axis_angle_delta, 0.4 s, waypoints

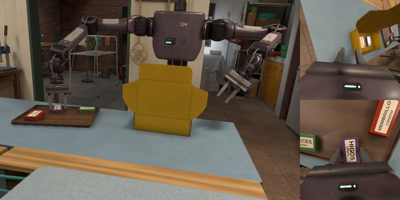R 468 -547 825, 22 14 -97, 53 -85 0, 58. L 461 253 959, 39 -57 -73, -27 -82 50, 33. Base. Camera 1494 118 1200, -95 -18 -26, -20 98 6

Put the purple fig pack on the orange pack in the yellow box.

right position: 0.0 -0.1 0.1; rotation: 0.24 -0.97 0.07 0.2; gripper: 5.3
left position: 0.0 0.0 0.0
base: 0.0 0.0 0.0
